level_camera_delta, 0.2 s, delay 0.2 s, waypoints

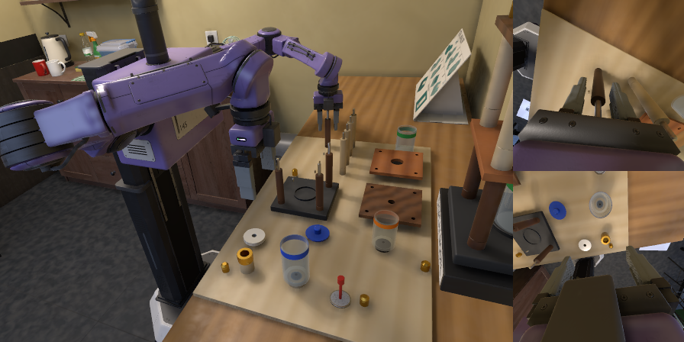R -33 363 558, 0 100 0, -39 0 -92, 94. L 197 533 1107, 0 100 0, 99 0 -14, 42. Base. Camera 627, -6 53 85, 99 10 0

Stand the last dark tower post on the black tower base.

R499500500 L500496500500497500458
